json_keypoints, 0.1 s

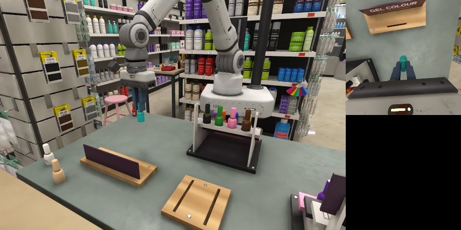R 522 -275 149, 0 -1 -100, -25 -97 0, 14. Base. Camera 1072 13 366, -88 -27 -38, -29 96 -1
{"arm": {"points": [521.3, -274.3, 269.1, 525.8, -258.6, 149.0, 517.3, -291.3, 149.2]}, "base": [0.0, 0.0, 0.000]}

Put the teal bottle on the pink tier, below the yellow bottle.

{"arm": {"points": [502.9, -224.7, 282.9, 506.0, -215.0, 162.9, 499.1, -233.8, 162.9]}, "base": [0.1, 0.0, 0.000]}
